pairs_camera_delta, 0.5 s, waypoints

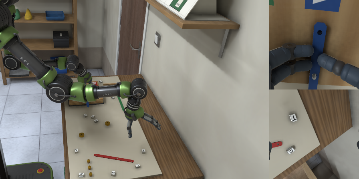R 45 197 1237, 41 79 46, 91 -34 -22, 126, tips 0 -75 146, 12 74 147, -12 74 147. L -320 28 1664, -9 86 51, 96 -6 27, 6, tips 0 13 128, 12 -9 131, -12 -9 130. Base. Camera 957, 10 -86 -51

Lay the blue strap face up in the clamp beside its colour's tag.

R: position x=+0 y=+0 z=+0 | L: position x=-1 y=+4 z=+1 grip=-3 thumb thumb_x=+0 thumb_y=+0 thumb_z=+0 index index_x=+0 index_y=+0 index_z=-1 middle middle_x=+0 middle_y=+1 middle_z=-1 | base forward=+0 left=+0 turn_left=+0.0
